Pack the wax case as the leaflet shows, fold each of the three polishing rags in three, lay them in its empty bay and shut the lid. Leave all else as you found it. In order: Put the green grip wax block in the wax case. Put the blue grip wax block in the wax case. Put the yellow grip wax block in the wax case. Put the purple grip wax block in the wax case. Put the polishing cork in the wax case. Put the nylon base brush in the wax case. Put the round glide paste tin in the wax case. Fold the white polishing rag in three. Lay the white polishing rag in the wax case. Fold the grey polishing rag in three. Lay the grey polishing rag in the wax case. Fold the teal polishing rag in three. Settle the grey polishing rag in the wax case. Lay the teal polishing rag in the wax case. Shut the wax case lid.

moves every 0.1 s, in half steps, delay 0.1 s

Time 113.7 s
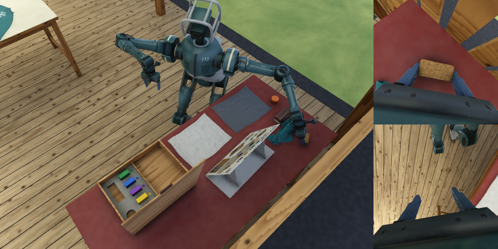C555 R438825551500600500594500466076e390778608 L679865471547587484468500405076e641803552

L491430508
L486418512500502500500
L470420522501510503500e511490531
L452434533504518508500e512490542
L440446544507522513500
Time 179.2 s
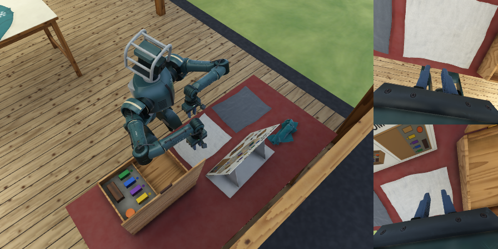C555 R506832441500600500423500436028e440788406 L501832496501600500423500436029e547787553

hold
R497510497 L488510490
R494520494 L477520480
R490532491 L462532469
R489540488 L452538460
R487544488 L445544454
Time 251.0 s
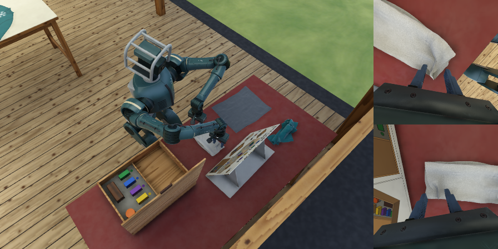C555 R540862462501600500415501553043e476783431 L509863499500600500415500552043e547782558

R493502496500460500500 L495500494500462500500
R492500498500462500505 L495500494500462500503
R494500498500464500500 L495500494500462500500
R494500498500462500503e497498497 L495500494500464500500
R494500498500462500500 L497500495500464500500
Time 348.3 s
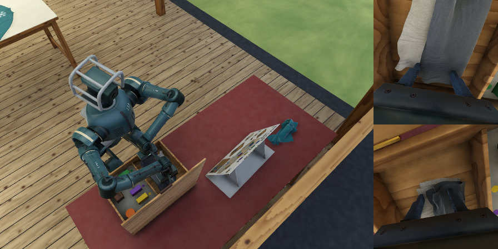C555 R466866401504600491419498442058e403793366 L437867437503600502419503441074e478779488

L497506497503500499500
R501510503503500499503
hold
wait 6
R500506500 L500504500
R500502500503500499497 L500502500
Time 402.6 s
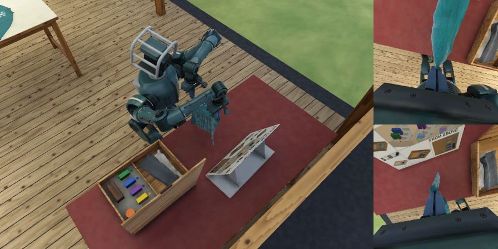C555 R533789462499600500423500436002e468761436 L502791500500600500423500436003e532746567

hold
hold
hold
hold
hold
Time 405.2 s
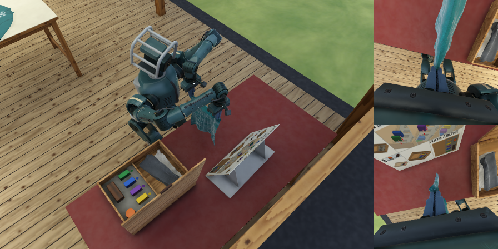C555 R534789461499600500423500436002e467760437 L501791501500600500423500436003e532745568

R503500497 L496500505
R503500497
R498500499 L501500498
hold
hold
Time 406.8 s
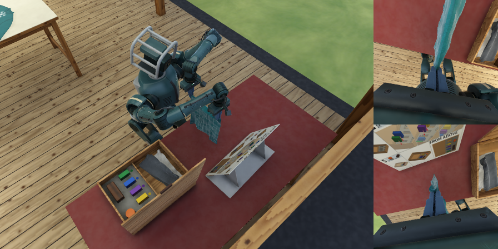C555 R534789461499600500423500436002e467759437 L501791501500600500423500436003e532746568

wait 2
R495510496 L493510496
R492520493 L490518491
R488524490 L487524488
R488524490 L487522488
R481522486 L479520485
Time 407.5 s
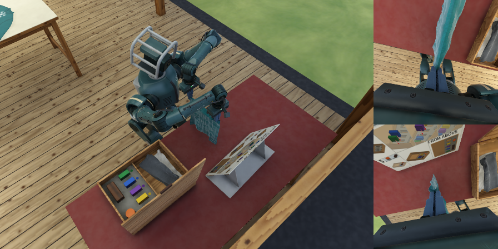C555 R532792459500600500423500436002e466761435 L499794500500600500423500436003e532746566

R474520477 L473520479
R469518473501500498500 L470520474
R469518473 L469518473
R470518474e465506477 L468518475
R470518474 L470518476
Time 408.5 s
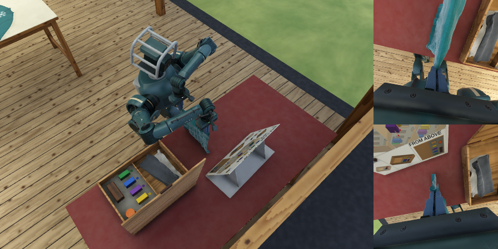C555 R518803447500600500423501436002e450767421 L484804487500600500423500436003e524747551

R474534477 L474534477
R474534477e469512484 L474534477
R474534477e469514484 L473534479
R474532477 L473534479
R474534477 L474534477
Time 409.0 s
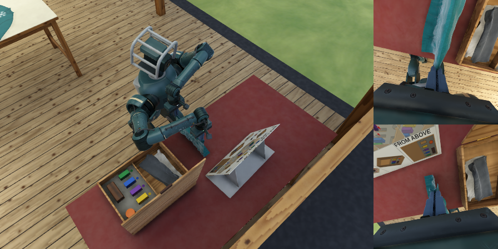C555 R510813441500600500423500436002e440773415 L476814481500600500423500436003e518749541

R472534476 L474534477
R472534476 L473534479
R474534477 L473534479
R475532480 L475532480
R483520486 L483520486
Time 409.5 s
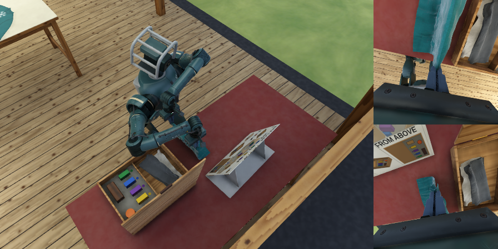C555 R504821435500600501423501436002e433778412 L470822476500600500423500436003e514752534

hold
R500500500497500501500
hold
L500500500
hold
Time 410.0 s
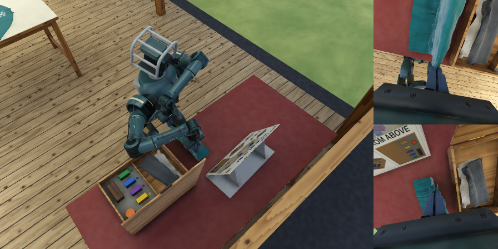C555 R502824434500600500423500436002e431780411 L468825474500600500423500436003e512754532

hold
hold
hold
hold
hold
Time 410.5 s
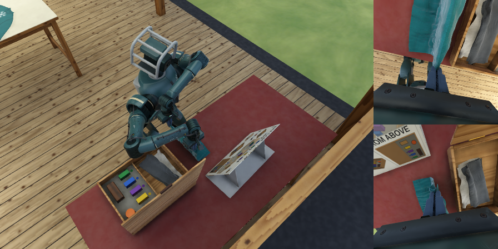C555 R502824434500600500423500436002e431780411 L468825474500600500423500436003e512754532

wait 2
R512512510 L512510510
R523522520 L523522520
R532530525500498500500e532496506 L530528524
R530530524e532496506 L530528524
R528528524e532498506 L528528525
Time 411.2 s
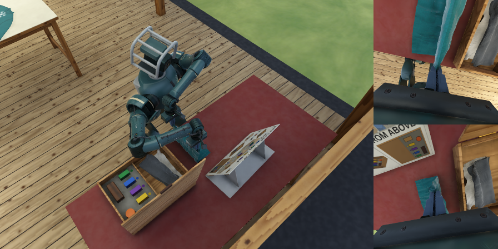C555 R507828438500600500423500436002e435780412 L473829478500600500423500436003e516754534

R528528524 L528526525
R530530524 L530528526
R530528524 L528526524
R528528524 L528526524
R530528526 L528526524
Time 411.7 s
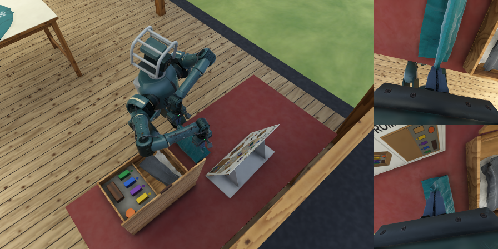C555 R515836444500600500423500436002e446781414 L481837485500600500423500436003e524755539

R530528526 L530526524
R530528524 L528528524
R528528524 L528528524
R528530524e534504513 L528526524
R528530524501500498500e533504515 L530526524
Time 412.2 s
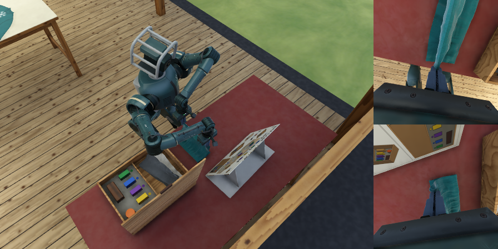C555 R522843450500600500423500436002e454783416 L488844490500600500423500436003e528756543

R528528524 L528526524e515502517
R528528524 L528528525e514502517
R525528520 L525526520
R508526507 L508526507
R488522490 L488522490
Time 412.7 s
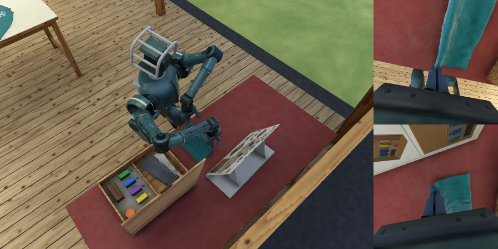C555 R528851456500600500423500436002e463784419 L495851496500600500423500436003e533757547

R477520480 L476522482
R475520480 L475522480
R477518480 L479522481
R477520480499498502500 L477520480497500501500
R477520480496500507500 L477520480494500506500
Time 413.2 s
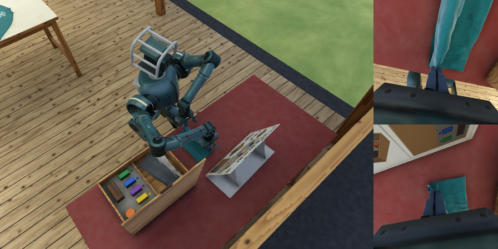C555 R523856451501600500423500436002e458787416 L489857491500600500423500436003e529760539

R476518482490500512500 L478520483490500512500
R478518483487500515500 L478522483489500515500
R478518483487500515500e514494509 L478522483487500515500
R479518481487500515500e514494509 L477520480487500515500
R479518481487500515500e513498506 L476520482487500515500
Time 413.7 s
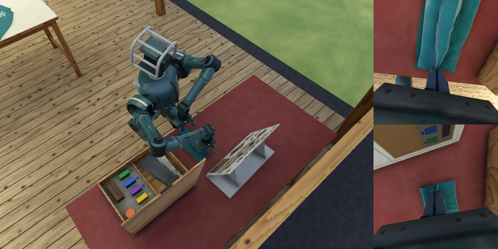C555 R516861446489599490424485437002e459788417 L483863486488599490424485437003e531765536

R475526480489500515500e510506503 L475526480489500513500
R473530479492500512500e503510499 L475530480490500512500
R482522484494498506500e499508497 L483522486
L494508494497500503500
hold
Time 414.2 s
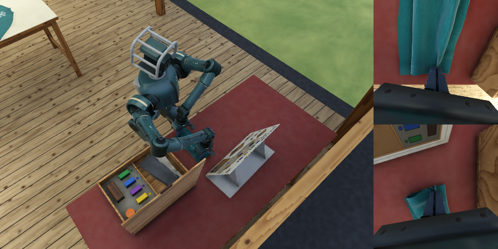C555 R512866442481597483426475438002e460789417 L478868482481597484426475438003e531769533

hold
R500500500
L500498500
R500494500 L500494500
R501490503499502502500 L502488501
R501486503 L501484503
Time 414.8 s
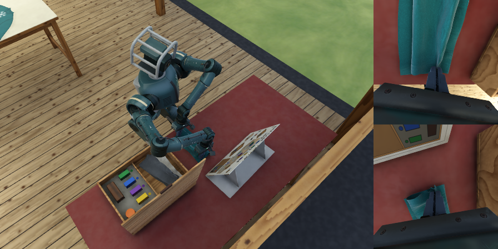C555 R512866442481597483426474438002e460789417 L478867482480597484426474438003e531769533

R503486503 L503484503
R501484503499500502500 L503484503497500503500
R501484503496500505500 L504484501496500505500
R503484503496500507500 L503484503496500507500
R503486503496500507500 L501484503496500505500
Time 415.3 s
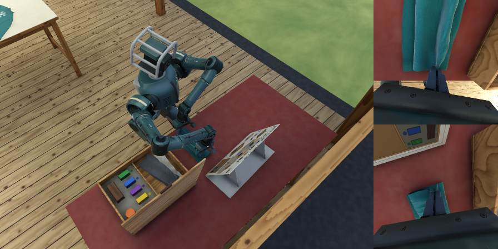C555 R512862443478596482426471439002e461787418 L479863483478596482426472439003e533767536

R502490501 L500490500497500503500
L500496500
hold
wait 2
R501506503497500501500 L502506501497498503500
R503512503494500505500 L503512503496498507500
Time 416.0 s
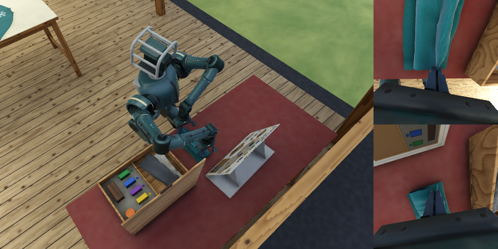C555 R513860443476595481427469439002e463786419 L479861483476595480427469439003e535767539

R505516504 L505516506496500505500
R506516506 L506514506
R506514506 L508514507
R508514507 L508514507
R508514507e512500508 L508514507
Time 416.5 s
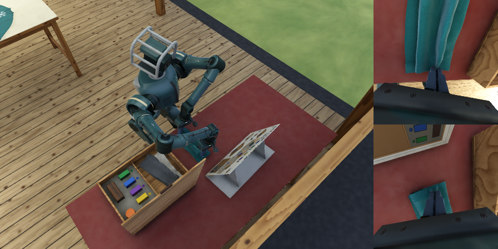C555 R514864444474594478428466440002e467789421 L481865484474594478428466440003e537769540

R508514507 L508514507
R508512507 L508514507
R508514507 L508512507
L505508504
hold
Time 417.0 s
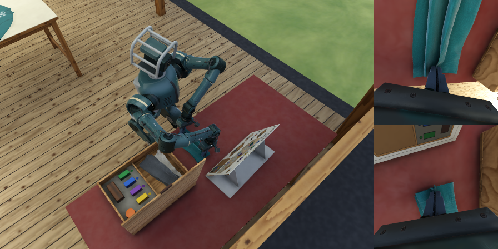C555 R516867446474594478428466440002e470789422 L483868486474594478428466440003e538770540

R500500500
hold
R500500500497498501500
R496500499494498506500 L499498497496500505500
R494498498490498512500 L498496493491500510500
R492500498493500510500 L496498492493500510500
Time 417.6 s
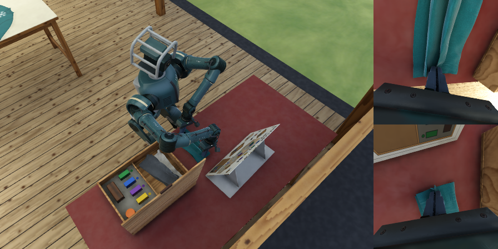C555 R516867446472593475429462440002e472790424 L483868486472593476429463440003e539771541

R491500495496500505500 L492500491496500505500
R490500493 L490500491
R490500491499500502500 L490500493497500501500
R490500491 L490500493
R490500491497500501500 L490500493
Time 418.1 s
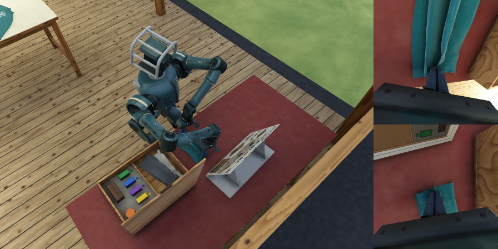C555 R514867444468591473431458441002e471789424 L481868484468591473430459441003e540772540

R490500493497500501500 L490500491499500502500
R492500493 L492500493
R492500491499500502500 L492500493497500503500
R490500491 L490500493
R494502494499500502500
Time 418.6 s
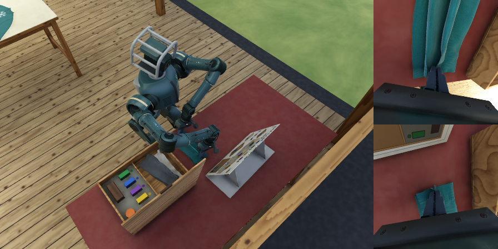C555 R512867442467590472431457442002e470789423 L478868482467590472431457442003e538772539

hold
hold
hold
R500496500497500501500 L500496500499500502500
R500492500497500503500 L499492497497500503500
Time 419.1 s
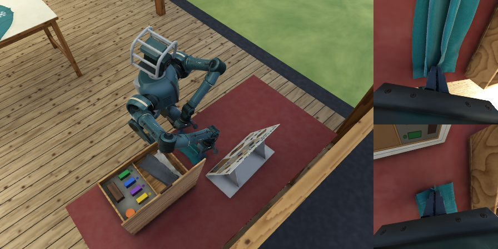C555 R511867442466590472431456442002e469789422 L478868482467590472431456442003e538772538

R500492500497500503500 L498490499496502505500
R499492497497500503500 L498490499
R497494497497500503500 L497494497499500504500
R494498494 L494498494
R492500493499500502500 L492500493497500501500
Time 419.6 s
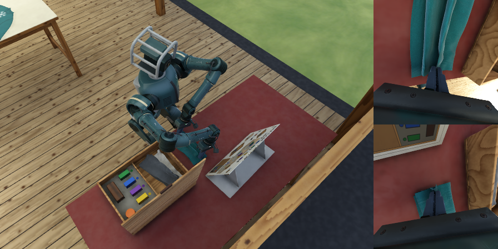C555 R510865441464588469433453443002e470788423 L477866481464588470432453443003e540773540

R492500493 L490502493497500501500
R492500493497500501500 L492502493
R492500493 L492500493499500502500
R492500493 L492500493
R492500493499500502500 L492500493499500502500
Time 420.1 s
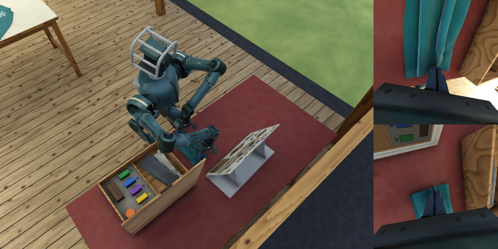C555 R508865439463587468433452444002e468788422 L475866479463588469433452444003e538773538

R492500493 L492500493
R494500494499500502500e499492502 L492500493497500501500
R492500493497500501500e497490501 L492500493497500501500
R494500494497500501500e498498499 L494500494
L495498496499500502500
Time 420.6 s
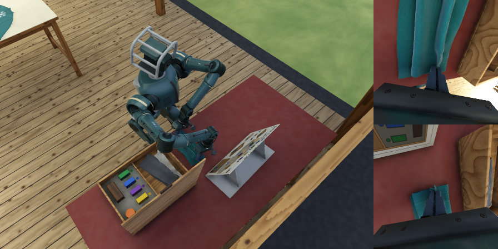C555 R506865438462587468433450444002e468787422 L473866478462587468433451444003e537774536

R499500497
L500500500
hold
L500502500501500498500
R500504500507500492500 L500502500507500492500
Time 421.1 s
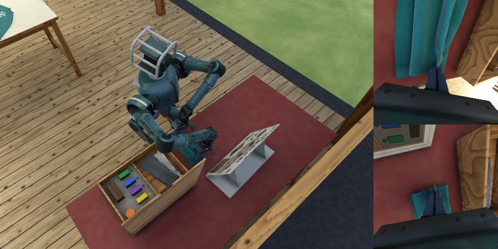C555 R506865437462587467434450445002e467787421 L472866477461587468434450444003e537774536

R499506502516500484500 L502504501514500483500
R498506499519500479500 L501506498517500478500
R498504499520500477500 L500508500518500476500
R500504500520500477500 L500506500518498476500
R500504500517500480500 L502506501517498478500
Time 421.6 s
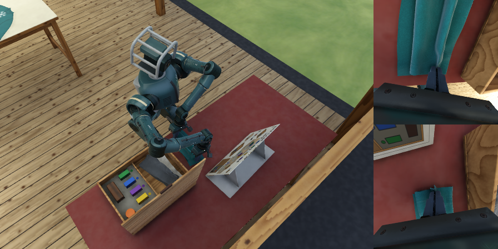C555 R506867437477595480427469439002e458788416 L472868477476595480427469439003e530772531

R500504500510500488500 L502502501511500487500
R500502500506500495500 L500500500
hold
R500500500
R500500500500500500510 L500502500503500499510
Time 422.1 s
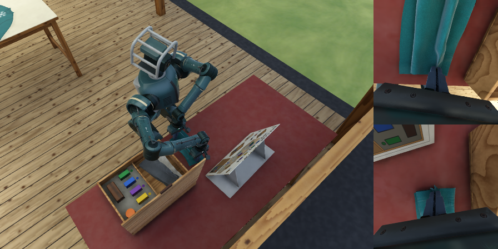C555 R506867438484598487425479437002e451790413 L472868477484598486425479437003e525771527

R498500499501500498506 L499502497503500497506
R497500497504500495509 L497500497504500495511
R495500494504500493500 L495500496506500495500
R495500496504500493511 L495500496506500494510e493510489
R495500496504500495500 L497500497506500494500
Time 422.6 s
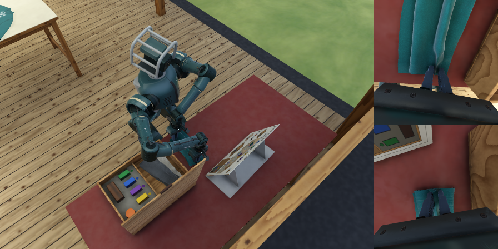C555 R505867437487599489424483437018e448790412 L472868476487599490424484437018e523771525

R497500497504500495506 L495500496504500495507e497514491
R497500497506500494500 L495500496504500495500e499516491
R497500497506500494507 L497500497506500494507e499518489
R495500496504500495500 L497500497506500494500
R495500496504500495500 L495500496504500495500e495514490
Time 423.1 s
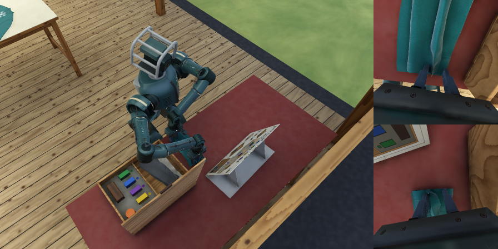C555 R504867436493600494424490436034e443791410 L471868476493600495424491436034e522775523

L496500499503500497500e499512496
Re497494501
hold
R500500500
hold
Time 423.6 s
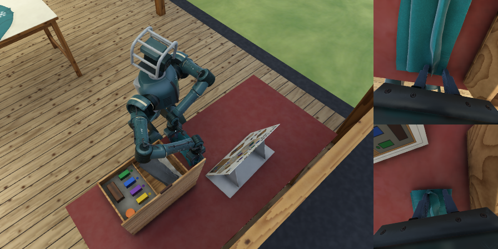C555 R503867436494600495424493436034e440791410 L470868475495600496424494436034e522777521

hold
R500496500501500498500 L500496500
R500490500 L501490498501500498500e506506500
R501482498503500497500 L501482498501500496500e508508500
R501478498503500497500 L500478500501500496500e504506499
R499476497504500495500 L498476499503500497500
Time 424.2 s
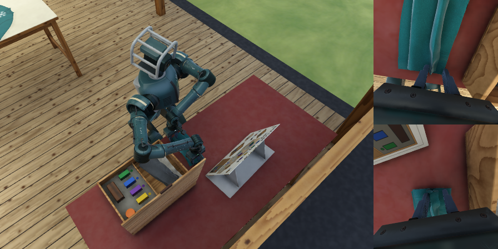C555 R503865435496600497423495436034e439790409 L470865475496600497423495436034e522778521

R498474499504500495500 L498476499504500495500
R498478499503500497500 L499478497
R501482498503500499500 L500482500501500496500
R501486498503500499500 L500486500
R500490500 L500492500503500499500
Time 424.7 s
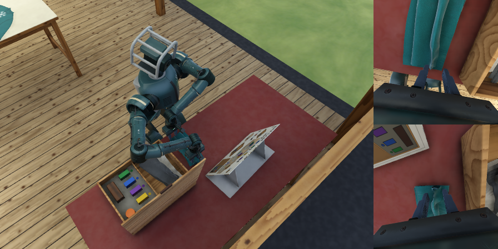C555 R503859435499600499423499436034e435789409 L470860475500600499423499436034e522776522

R500496500 L500496500
hold
hold
hold
R503488503 L504488501
R508472507501500498500 L509474505500500500497
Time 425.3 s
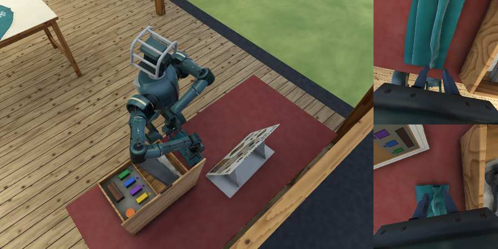C555 R503858435500600500423500436034e434789409 L470859475500600500423500436034e521776522

R517456514 L515460511
R523448520502502501497 L520454517
R533452529 L529456520
R539462535500500500500 L535464523
R544472541e551478518 L538472525
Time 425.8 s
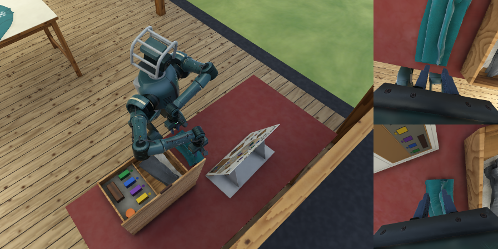C555 R509847440500600500423500436031e439785411 L476848479500600500423500436031e526771527

R546476542e554474523 L538474527500500500497
R542480540 L535478523500500500497
R536482532 L529482520
R524488522 L523488514
R516492516 L516492509
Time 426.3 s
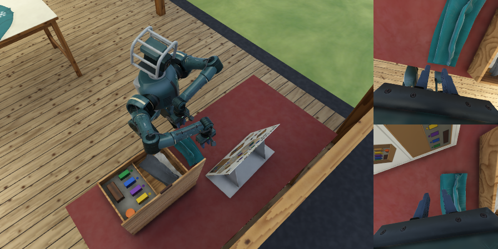C555 R520841450500600500423500436031e453780416 L485842485500600499423499436028e534767538

R508496509 L507496504
hold
hold
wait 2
B499498500
B498494500
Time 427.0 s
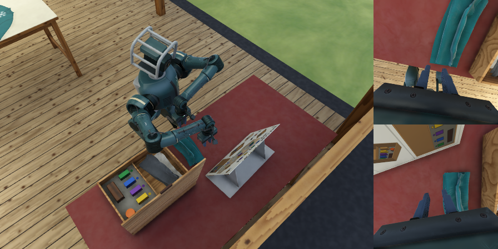C555 R521840451500600500423500436031e454779417 L486842485500600500423500436028e534767538

B496488500
B494484500
B492479500
B491476500
L500500500 B490472500
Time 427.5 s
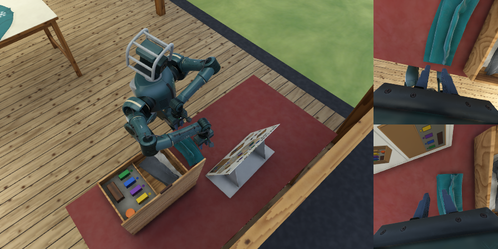C555 R515840446500600500423500436031e449779413 L479842480500600499423499436028e529767534

B489469500
B488466500
B487464500
B486462500
B486461500
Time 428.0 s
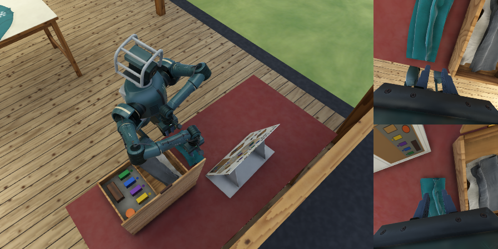C555 R500840434500600500423500436031e435779401 L465842469500600500423500436028e516767523

B486461500
B486461500
B486462500
B486464500
B487466500
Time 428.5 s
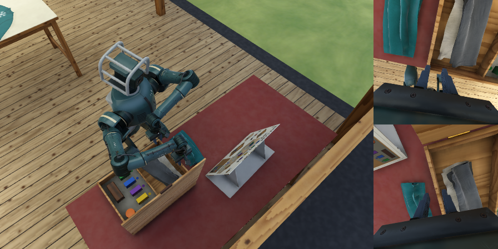C555 R482840419500600500423500436031e415779385 L447842454500600500423500436028e496767507

B488467500
B490470500
B491474500
B492478501
B493482501
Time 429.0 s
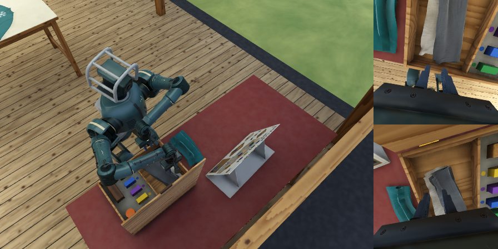C555 R471840410500600500423500436031e405779376 L436842444500600500423500436028e486767498

B495487500
B497491499
hold
hold
hold
